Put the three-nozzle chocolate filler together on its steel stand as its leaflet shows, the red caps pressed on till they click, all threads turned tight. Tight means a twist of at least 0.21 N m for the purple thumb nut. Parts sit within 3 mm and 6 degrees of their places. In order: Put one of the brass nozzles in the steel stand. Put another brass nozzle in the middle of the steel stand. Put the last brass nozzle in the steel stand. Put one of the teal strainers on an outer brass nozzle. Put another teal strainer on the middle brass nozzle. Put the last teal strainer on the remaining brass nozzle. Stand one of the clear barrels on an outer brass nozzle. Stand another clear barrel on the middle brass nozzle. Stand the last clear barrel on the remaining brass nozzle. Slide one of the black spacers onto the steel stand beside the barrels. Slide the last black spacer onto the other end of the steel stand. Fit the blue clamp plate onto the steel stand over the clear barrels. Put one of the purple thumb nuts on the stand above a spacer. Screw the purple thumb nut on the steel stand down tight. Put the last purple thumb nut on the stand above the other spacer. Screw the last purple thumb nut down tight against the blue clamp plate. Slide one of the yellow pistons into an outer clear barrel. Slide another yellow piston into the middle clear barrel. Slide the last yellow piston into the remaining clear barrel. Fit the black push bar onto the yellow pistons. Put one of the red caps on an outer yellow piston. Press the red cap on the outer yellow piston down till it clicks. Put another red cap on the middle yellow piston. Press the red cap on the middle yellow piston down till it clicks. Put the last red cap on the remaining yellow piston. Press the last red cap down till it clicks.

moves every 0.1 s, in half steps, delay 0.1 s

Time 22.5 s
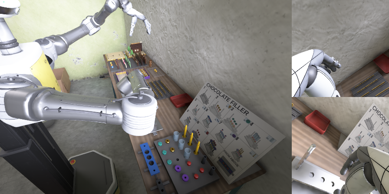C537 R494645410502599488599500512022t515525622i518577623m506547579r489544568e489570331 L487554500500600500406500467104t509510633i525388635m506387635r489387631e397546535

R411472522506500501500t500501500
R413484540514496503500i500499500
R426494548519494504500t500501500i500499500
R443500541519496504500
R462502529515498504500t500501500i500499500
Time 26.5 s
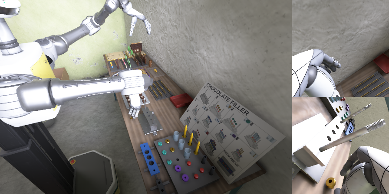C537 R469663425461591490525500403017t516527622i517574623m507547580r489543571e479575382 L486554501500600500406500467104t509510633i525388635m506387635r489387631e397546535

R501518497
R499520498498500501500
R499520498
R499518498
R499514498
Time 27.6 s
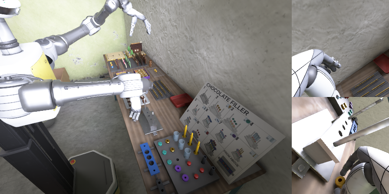C537 R469670425460591489525499403017t516527622i517574623m507547580r489543571e476580384 L487554501500600500406500467104t509510633i525388635m506387635r489387631e397546535

Rt501505500i501495500
Rt501505500i500495500
Rt501505500i500495500
Rt500503499i500497498
Rt501508497i502491496m500500497r500500497
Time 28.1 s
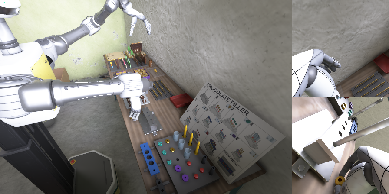C537 R469670425460591489525499403008t517533623i518569624m507547580r489543571e477580384 L487554501500600500406500467104t509510633i525388635m506387635r489387631e397546535

Rt501514495i503486493
Rt501515495i503486493m500500496r500500497
Rt501516495i502485493m500500497r500500497
Rt501515495m500500497r500500497
R498496497t501515495m500500497r500500497
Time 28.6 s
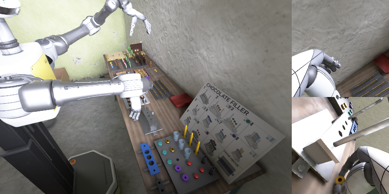C537 R469670425460591489525499403006t517534622i519567623m507547575r489544568e477580384 L487554501500600500406500467104t509510633i525388635m506387635r489387631e397546535

R498492497t501515495m500500497r500501497
R501486497t501515495m500500497r500501497
R501482497t501515495m500500497r500501497
R499480498t501515495m500500497r500501497
R498480497t501515495m500501498
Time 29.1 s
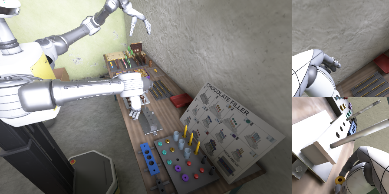C537 R469668425460591489525499403006t517534622i518567623m507547571r489545563e477578383 L487554501500600500406500467104t509510633i525388635m506387635r489387631e397546535

R498480497t501515495m500501498r500501498
R498484497t501515495m500502499r500501499
R499488498t501515495m500501499
Rt501515495r500501500
Rt501515495
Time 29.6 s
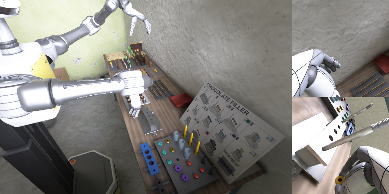C537 R469664425460591489525499403007t517534622i518567623m507549568r489546560e478576382 L487554501500600500406500467104t509510633i525388635m506387635r489387631e397546535

Rt501515495
Rt501515495
R499496496502500499500t501515495
R501486484503504486500t501515495
R504472471504510473500t501515495
R507466464501512466500t501515495
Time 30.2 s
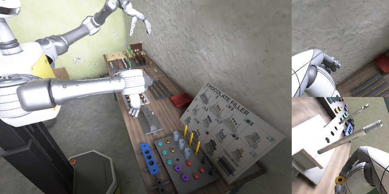C537 R469662424466593490523499403007t517534622i518567623m507548568r489547560e479574381 L487554501500600500406500467104t509510633i525388635m506387635r489387631e397546535

R507464464500514464500t501515495
R505466465501514463500t501515495
R506466467502512464500t501515495
R508468466501512466500t501515495
R509470467501514466500t501515495i503486494
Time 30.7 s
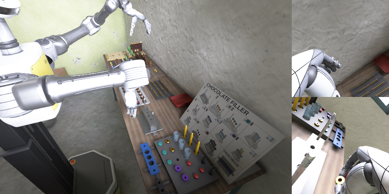C537 R473654415496600494511495401007t517534622i518567623m507548568r489547560e483562375 L487554501500600500406500467104t509510633i525388635m506387635r489387631e397546535

R511474470500514464500t501515495
R516478474500514464500t501515495
R523482477500514464500t501515495
R531486481502512464500t500515495
R541492486502512464500t500515495
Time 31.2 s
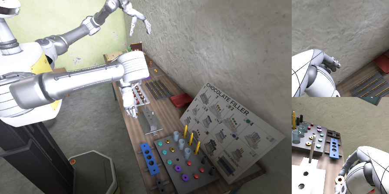C537 R478649409527596493497494400007t517535622i520567623m507548568r489547560e483554374 L486554501500600500406500467104t509510633i525388635m506387635r489387631e397546535

R550498492502514464500t500515495
R557506498500514464500t500515495
R560510503501512463500t500515495
R556510503501512466500t501515495
R547508502502510472500t501515495
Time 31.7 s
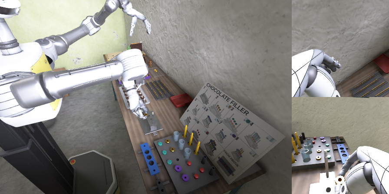C537 R492649408552585490485497401007t517535622i520567623m507548568r489547560e481554378 L487554501500600500406500467104t509510633i525388635m506387635r489387631e397546535

R529504500500506483500t501515495
Rt501515495
Rt501515495
R498498497502498499500t501515495
Rt501515495
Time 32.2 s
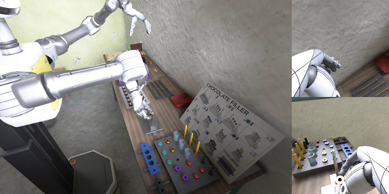C537 R499650408562577487480499402007t517535622i520567623m507548568r489547560e480557381 L487554500500600500406500467104t509510633i525388635m506387635r489387631e397546535

Rt501515495
R499500498t501515495
R500504500t501515495
R500508500t501515495
R499508498t501515495
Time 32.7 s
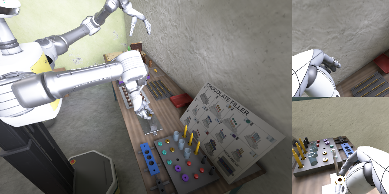C537 R499651409563577488481500402007t517535622i520567623m507548568r489547560e480557381 L487554501500600500406500467104t509510633i525388635m506387635r489387631e397546535

R499508498t501515495
R499510498t501515495
R498514497t501515495
R498516497t501515495
R498518497t501515495
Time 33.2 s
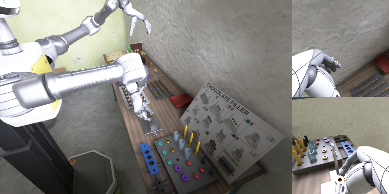C537 R499654409563577488481500402007t517535622i520567623m507548568r489547560e480559382 L487554501500600500406500467104t509510633i525388635m506387635r489387631e397546535

R499516498t501515495
R499512498t501515495
Rt501515495
Rt501515495
Rt501515495
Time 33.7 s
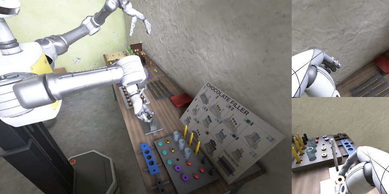C537 R500657409563577488481500402007t517535621i520568623m507548568r489547560e480562382 L486554501500600500406500467104t509510633i525388635m506387635r489387631e397546535

Rt501515495
Rt501511497i501489495
Rt500504499i500496499
Rt500499500i500500501
Ri501500500
Rt500499500i500501500
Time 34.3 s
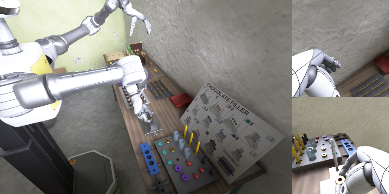C537 R499657409563577488481500402009t517534621i519568624m507548568r489547560e480562382 L486554500500600500406500467104t509510633i525388635m506387635r489387631e397546535

Rt500499500
Rt499497500i499503499
Rt499495501i499504500
hold
Rt499495501i500503500
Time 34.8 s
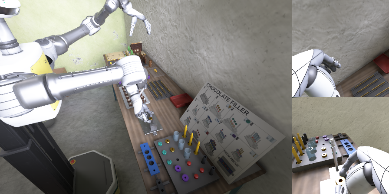C537 R500657409563577488481500402011t517532621i519572623m507548568r489547560e480562382 L486554500500600500406500467104t509510633i525388635m506387635r489387631e397546535

R499498498t499494501i500503500
R499476498t498492501i499504500m500499505r500498505
R499446498t499492502i499502501m500499506r500497507
R499412496t500498501i499500501m500501508r500497507
R498396494t500502500m500500507r500499506
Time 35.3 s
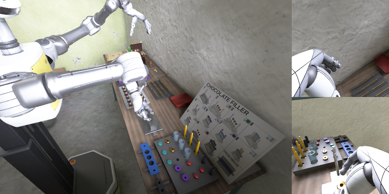C537 R500652409563577488481500402021t515525622i518576623m507547572r489545564e480558382 L487554501500600500406500467104t509510633i525388635m506387635r489387631e397546535

R500394493498498501500m500499506r500500504
R505404489496496505500r500500503e496420483
R513428477495488511500e492416481
R518452463494480516500m500500501
R522476454492474520500
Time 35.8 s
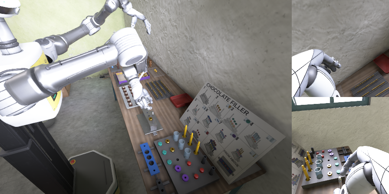C537 R501627406559580490487497401018t516526622i518575624m507547580r489543571e480537376 L486554501500600500406500467104t509510633i525388635m506387635r489387631e397546535

R525490451489472522500
R527504450489470522500
R526510453490470521500
R526514453490470521500e515500444
R525518451489470522500e515508441
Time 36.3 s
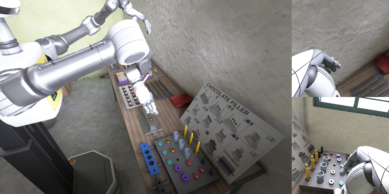C537 R507627394545589497514489402018t516526622i518575624m507547580r489543571e482529362 L487554500500600500406500467104t509510633i525388635m506387635r489387631e396546535

R525522451489470522500
R525524451490470521500
R526526453491470523500
R526530453491470523500
R528532452490470521500
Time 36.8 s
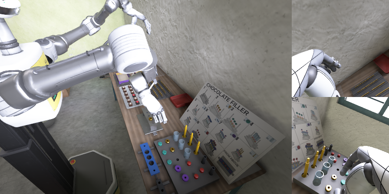C537 R513634383526597498543487411018t516526622i518575624m507547580r489543571e485530348 L487554500500600500406500467104t509510633i525388635m506387635r489387631e396546535

R526534453490470521500
R526534453490470521500
R526538456490470521500
R526540453491472523500
R524544454491470523500
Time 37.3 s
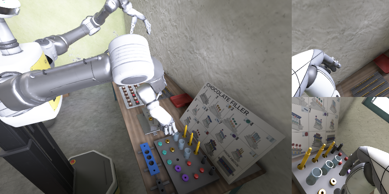C537 R519643372509599494565490425018t516526622i518575624m507547580r489543571e486533337 L487554500500600500406500467104t509510633i525388635m506387635r489387631e396546535

R527548455490470521500
R524552457490472521500
R520548465494478516500
R511540478497484509500
R505524489498492504500
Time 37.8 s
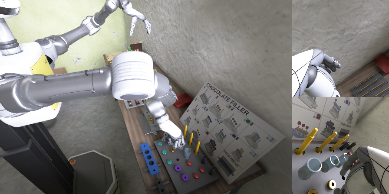C537 R525657361491599487583500444018t516526622i518575624m507547580r489543571e487540329 L487554500500600500406500467104t509510633i525388635m506387635r489387631e396546535

hold
R497498499
hold
hold
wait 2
R498498501
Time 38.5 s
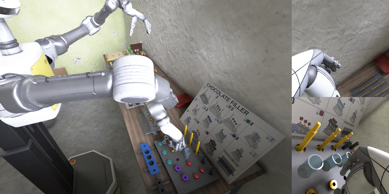C537 R525659360491599486584500446018t516526622i518575624m507547580r489543571e488542329 L487554500500600500406500467104t509510633i525388635m506387635r489387631e396546535

hold
hold
hold
R497506499
R497514499
R497518499
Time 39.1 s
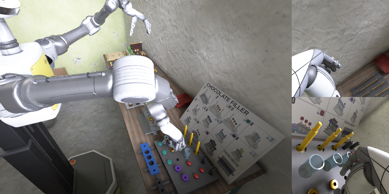C537 R525660360490598486584500446018t516526622i518575624m507547580r489543571e488542329 L487554500500600500406500467104t509510633i525388635m506387635r489387631e396546535

R499518498
R499516498e503514512
R497512499
R497504499
hold
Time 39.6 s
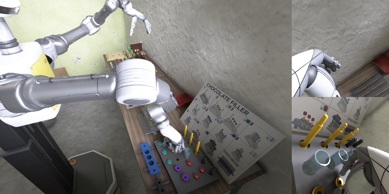C537 R525664360490598486584500446018t516526622i518575624m507547580r489543571e489545331 L487554500500600500406500467104t509510633i525388635m506387635r489387631e396546535

hold
Rt500503500i500496500
Rt501505500i500494500
hold
Rt501505500i501494500
Rt501504500i501494499
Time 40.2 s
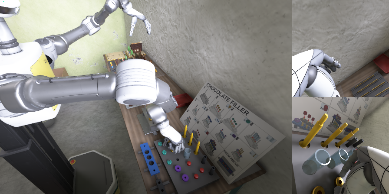C537 R525664360491599486584500446011t516531622i518570624m507547580r489543571e489545331 L487554500500600500406500467104t509510633i525388635m506387635r489387631e396546535

Rt501504500i501494499
Rt500501500i500500499
Rt500505499i500495498m500500499r500500499
Rm500500497r500500498
R499498498i501495498r500500497
R499496498t500504499m500500497r500501497
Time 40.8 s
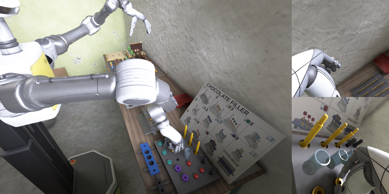C537 R525664360491599486584500446006t517534622i518566624m507547578r489543570e489545331 L487554500500600500406500467104t509510633i525388635m506387635r489387631e396546535

Ri501495498
R497484499t500505498m500500498
R497462499t500506498i500494498r500500499
R497436499t500507498i501493498m500501498r500500498
R497418499t500507498i501492497m500500497r500501497
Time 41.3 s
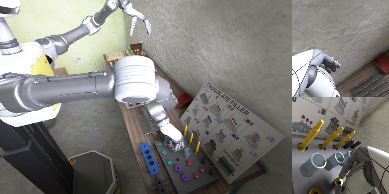C537 R525659360491599486584500446006t517534622i518566624m507547575r489544567e488543330 L487554500500600500406500467104t509510633i525388635m506387635r489387631e396546535

R491410508500496500500t500508498m500500497
R484410526500490500500t501509497i502491496m500500497r500501497
R473414545500482500500t501510497i502490496m500500497r500501497
R464420561500478500500t501512496i502489495m500501497e483444521
R459428572500474500500t501512496i502488495
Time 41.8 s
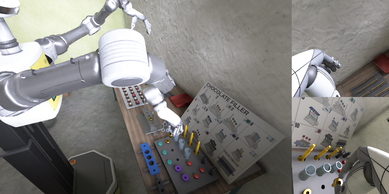C537 R522637367493599485589500454006t517534622i519566624m507547571r489546562e484528326 L487554500500600500406500467104t509510633i525388635m506387635r489387631e396546535

R455438579500472500500t501513495i502487494
R451448584502470499500t501514495i502486493
R449458588502468499500t501512496i502488494m500500499r500500499
R448470591502466499500t500508498i501492497
R447484592502466499500t500508498e494488565
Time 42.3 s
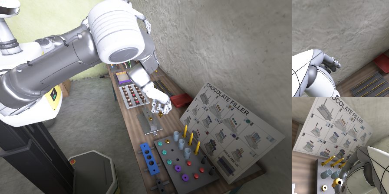C537 R510623388498599484598499478007t517534622i518566624m507548569r489546561e480516335 L487554500500600500406500467104t509510633i525388635m506387635r489387631e396546535

R448500591502466499500t500508497m500501499
R450520583502468499500t500508497
R456542571502472499500t501509497i502491496
R466562557502478499500t501508497
R476578543502484499500t500510497i502489495
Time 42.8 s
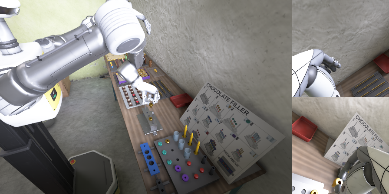C537 R500626408503599485600498504007t517534622i518566625m507549568r489546561e480517352 L486554501500600500406500467104t509510633i525388635m506387635r489387631e396546535

R481586530502488499500t501512496i502488494
R489580515t501513495i502486493
R493564505t501515494i503485492
R496540498503498501500t501516494i503483492
R498518497t501514495i503486493r500501499
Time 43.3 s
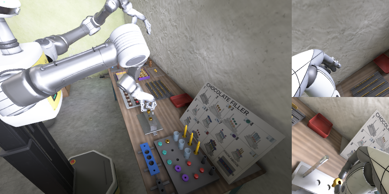C537 R496647416504599485599497513007t517534622i519566625m507549568r489546561e483532364 L487554501500600500406500467104t509510633i525388635m506387635r489387631e397546535

Rt501512496i502487494
Rt500508497i501492496
Rt500507497i501492496
Rt500508497
Rt500508497
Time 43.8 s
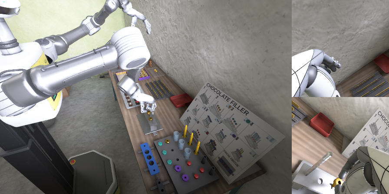C537 R496649416504599486599497514007t517534622i518566625m507549568r489547560e483534364 L486554501500600500406500467104t509510633i525388635m506387635r489387631e396546535

R499498496t500508497
Rt500508497
Rt500508497
Rt500508498
Rt500508498
Rt500508497
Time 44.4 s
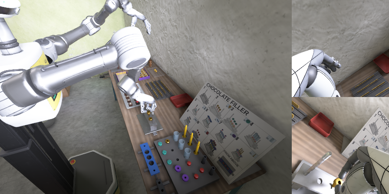C537 R496649416504599486599497514007t517534622i518566624m507549568r489547560e483534364 L487554501500600500406500467104t509510633i525388635m506387635r489387631e396546535

R499502498501500497500t500508497
R499506498t500508497
R499508498t500508497
R499510498t500508497
R499514498502500499500t500508497
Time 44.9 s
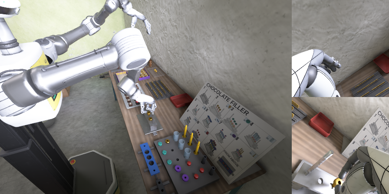C537 R496650416505599486599496513007t517534622i518566624m507549568r489547560e484535365 L487554501500600500406500467104t509510633i525388635m506387635r489387631e396546535

R499516498t500508498
R498516497t500508498
R498516497t500508497
R499512498t500508497
R499506498t500508497
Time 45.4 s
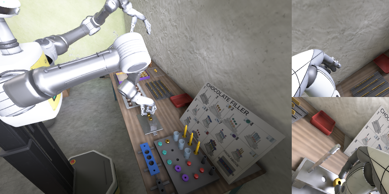C537 R496654416506599487599496513007t517534622i518565624m507549568r489547560e484539366 L487554501500600500406500467104t509510633i525388635m506387635r489387631e396546535

R499502498t500508497
Rt500508497
Rt500508498
Rt500508498
Rt500506498i501494497
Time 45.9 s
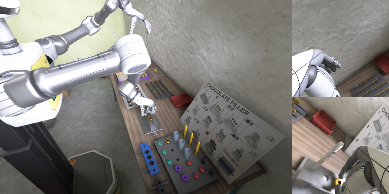C537 R496655416506599487599496513007t517534622i518566624m507549568r489547560e484540366 L486554500500600500406500467104t509510633i525388635m506387635r489387631e396546535

Rt500502499i500498499
Rt500499500i500501500
hold
Rt500498500i500502500
hold
Rt499496500i499504500m500500501r500500501
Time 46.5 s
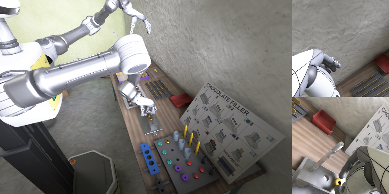C537 R496655416506599487599496513008t517533622i518566624m507549568r489547560e484540366 L487554501500600500406500467104t509510633i525388635m506387635r489387631e396546535

Rt499495500i499507500m500499505r500498505
Ri499505499m500499506r500497507
Rt500498500m500500506r500497507
R498494497m500500506r500499506
R499472496500502500500t500499500i500502500m500499506r500499504e496478498
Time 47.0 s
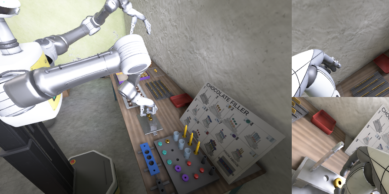C537 R496655416506599487599496513017t516528622i517573623m507548574r489544567e484540366 L487554501500600500406500467104t509510633i525388635m506387635r489387631e396546535

R503444491500506500500m500499505r500500503
R511418480500514500500i500501500
R516406467501524502500
R524416457501532502500
R527434450501538502500
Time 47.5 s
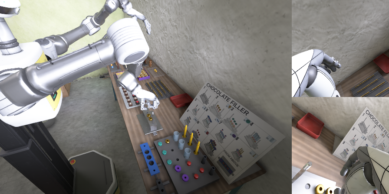C537 R499638412504599487600496501018t516527622i517575624m507547580r489544571e483528360 L486554501500600500406500467104t509510633i525388635m506387635r489387631e396546535

R528456449501540502500
R530468448501540502500
R529480446500540500500
R529486446500540500500
R527496448500540500500
